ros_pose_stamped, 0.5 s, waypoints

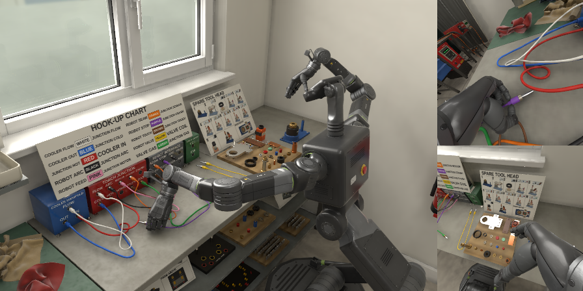R 396 -280 332, -27 55 -79, 94 -3 -34, 96, tips 15 -12 123, 21 106 124, 4 106 125, -13 107 122, -28 104 102. L 484 613 -4, 20 10 -97, 44 -90 0, 5, tips 18 -32 107, 18 -62 108, 7 -43 75, -10 -40 66, -21 -39 60. Base. Camera -438 1335 974, 56 -68 -47, -76 -65 2
right_pose: {position: {x: 0.3956, y: -0.2803, z: 0.3316}, orientation: {x: -0.712, y: -0.622, z: -0.084, w: 0.314}}
right_gripper: {position: 0.0960}
right_thumb: {thumb_x: 0.0150, thumb_y: -0.0121, thumb_z: 0.1231}
right_index: {index_x: 0.0211, index_y: 0.1057, index_z: 0.1242}
right_middle: {middle_x: 0.0040, middle_y: 0.1063, middle_z: 0.1253}
right_ring: {ring_x: -0.0125, ring_y: 0.1067, ring_z: 0.1216}
right_little: {little_x: -0.0281, little_y: 0.1044, little_z: 0.1022}
left_pose: {position: {x: 0.4836, y: 0.6127, z: -0.0038}, orientation: {x: -0.968, y: -0.223, z: -0.110, w: 0.024}}
left_gripper: {position: 0.0054}
left_thumb: {thumb_x: 0.0178, thumb_y: -0.0320, thumb_z: 0.1066}
left_index: {index_x: 0.0183, index_y: -0.0615, index_z: 0.1079}
left_middle: {middle_x: 0.0065, middle_y: -0.0432, middle_z: 0.0745}
left_ring: {ring_x: -0.0099, ring_y: -0.0400, ring_z: 0.0659}
left_little: {little_x: -0.0210, little_y: -0.0389, little_z: 0.0599}
base: {forward: 0.0000, left: 0.0000, turn_left: 0.000}

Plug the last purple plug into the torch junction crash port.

right_pose: {position: {x: 0.3958, y: -0.2800, z: 0.3317}, orientation: {x: -0.712, y: -0.622, z: -0.084, w: 0.314}}
right_thumb: {thumb_x: 0.0149, thumb_y: -0.0120, thumb_z: 0.1231}
left_pose: {position: {x: 0.4835, y: 0.6131, z: -0.0011}, orientation: {x: -0.968, y: -0.223, z: -0.110, w: 0.024}}
left_gripper: {position: 0.0000}
left_thumb: {thumb_x: 0.0178, thumb_y: -0.0364, thumb_z: 0.1056}
left_index: {index_x: 0.0190, index_y: -0.0536, index_z: 0.1079}
left_middle: {middle_x: 0.0065, middle_y: -0.0432, middle_z: 0.0747}
left_ring: {ring_x: -0.0100, ring_y: -0.0408, ring_z: 0.0657}
left_little: {little_x: -0.0207, little_y: -0.0388, little_z: 0.0599}
base: {forward: 0.0001, left: 0.0000, turn_left: -0.001}
